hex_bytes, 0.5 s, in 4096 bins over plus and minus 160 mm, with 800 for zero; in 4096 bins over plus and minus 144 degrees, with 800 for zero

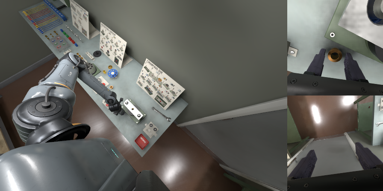R 495 320 -273, 0 100 0, -71 0 71, 94. L -216 901 180, 0 100 0, 87 0 -50, 47. Base. Head 45 69. Camera 931, 0 93 36, 100 0 0

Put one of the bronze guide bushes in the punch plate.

8008008008008008000008007FF81B800800800EDB800800800800800
